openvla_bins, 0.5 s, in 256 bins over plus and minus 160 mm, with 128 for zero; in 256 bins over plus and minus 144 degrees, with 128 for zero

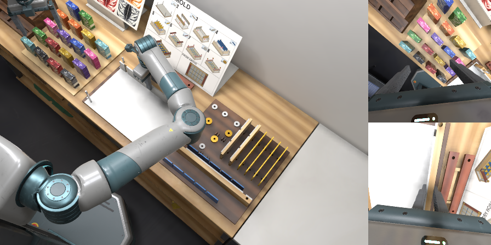R -135 -160 1507, 0 41 91, 64 -70 32, 22. L -563 -371 1430, 0 41 91, 98 -19 9, 128. Camera 1379, 0 -41 -91

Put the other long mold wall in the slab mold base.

128 125 121 128 128 128 71 128 128 128 128 128 128 255
